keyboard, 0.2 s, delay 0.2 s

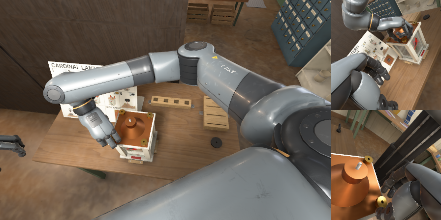R -193 520 219, 0 100 0, 61 0 -79, 29, tips 17 24 123, 26 69 124, 6 70 125, -13 40 67. L -433 428 110, 0 100 -1, -60 -1 -80, 45, tips 17 -16 123, 26 -77 125, 6 -77 125, -13 -40 66. Base. Head -23 57. Camera 1595, 0 84 54, 100 0 0

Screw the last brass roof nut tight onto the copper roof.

R> d1 f2 x13 thumb 0 3 0 index 0 -3 0 middle 0 -4 0
